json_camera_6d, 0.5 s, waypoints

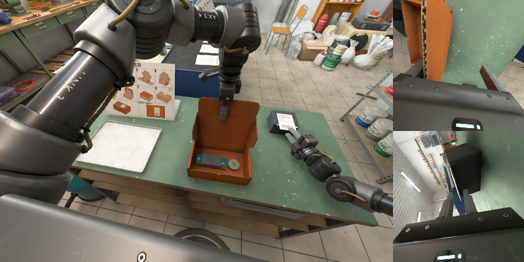R 446 8 715, -13 -64 76, -3 76 64, 24. L 107 -95 595, 0 64 76, 16 -76 64, 110. Base. Head 12 50. Camera 632, 0 -64 -77
{"right": {"position": [0.446, 0.008, 0.715], "rotation": [0.991, -0.058, 0.121, -0.034, 0.764, 0.644], "gripper": 0.024}, "left": {"position": [0.107, -0.095, 0.595], "rotation": [-0.988, -0.119, 0.104, 0.158, -0.755, 0.636], "gripper": 0.110}, "base": [0.000, 0.000, 0.000], "head": [0.209, 0.874]}

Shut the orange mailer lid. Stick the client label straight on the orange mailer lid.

{"right": {"position": [0.450, -0.007, 0.728], "rotation": [0.991, -0.062, 0.115, -0.026, 0.767, 0.641], "gripper": 0.000}, "left": {"position": [0.102, -0.055, 0.595], "rotation": [-0.987, -0.121, 0.102, 0.159, -0.755, 0.636], "gripper": 0.110}, "base": [0.000, 0.000, -0.001], "head": [0.216, 0.872]}
